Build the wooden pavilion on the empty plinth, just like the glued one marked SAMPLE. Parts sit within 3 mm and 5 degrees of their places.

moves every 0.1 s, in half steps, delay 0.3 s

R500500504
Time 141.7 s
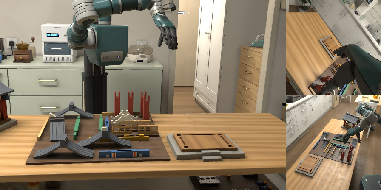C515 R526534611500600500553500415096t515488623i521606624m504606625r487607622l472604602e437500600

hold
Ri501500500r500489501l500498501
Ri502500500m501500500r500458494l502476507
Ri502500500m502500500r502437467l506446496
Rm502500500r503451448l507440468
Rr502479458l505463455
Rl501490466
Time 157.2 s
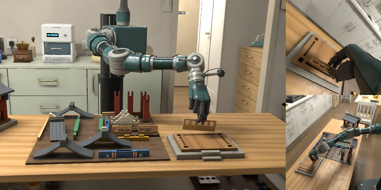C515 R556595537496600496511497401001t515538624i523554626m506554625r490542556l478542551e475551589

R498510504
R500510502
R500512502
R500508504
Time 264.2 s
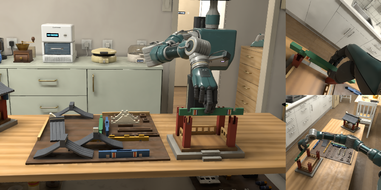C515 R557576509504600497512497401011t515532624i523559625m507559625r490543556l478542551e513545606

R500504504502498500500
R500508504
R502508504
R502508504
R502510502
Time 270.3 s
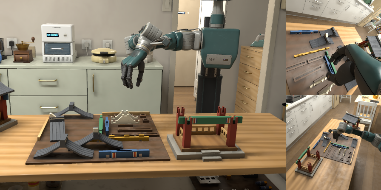C515 R492568560500600500430500428028t515525624i524568625m507569625r490540566l479539560e488540656

hold
hold
R502500502
hold
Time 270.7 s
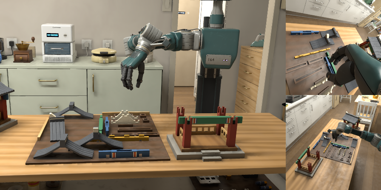C515 R492569558500600500431500428028t515525624i524568625m507569625r490540566l479539560e488540655

hold
R479506519500508500500i500499500m500499500
R454514537500516500500t500501500
R433524552500522500500t500506499i500497499m500497499r500500499l500500499
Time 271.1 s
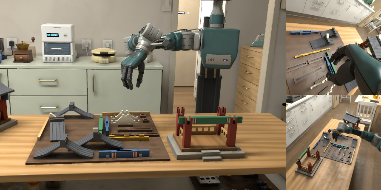C515 R492569558500600500431500428028t515525624i524568625m507569625r490540566l479539560e488540655

R427528557500528500500t500501500i500499500m500499500r500501500l501500500
R427534557500532502500t500504499i500497499m500498499r500500499l500500499
R431536552500536502500t500499501i500500501m500499501r500500501l500500501
R437540550500536500500t500502500i500499500m500499500r500500501l500501500
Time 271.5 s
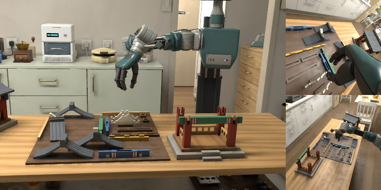C515 R485571563500600500426500433027t515526624i524567625m507568625r490540566l479539560e484541661

R443542546500536500500t501507499i499497500m500496499r500500498l500501498
R450546541500536502500t500500501i500499500m499500500r500501500l501500500
R456552537500534502500t500498501m500501501r500500501e497508510
R466558528500530502500i500502500m500502501r500500501l500500501e500510504
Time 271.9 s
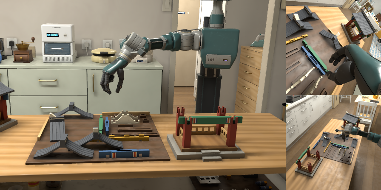C515 R468580575500600500410500456022t515528624i524566625m507566625r490540566l479539560e481544669

R473560524500526500500t500498500i500501500e502514500
R485556515500516500500
R493546508500508502500
R500526504
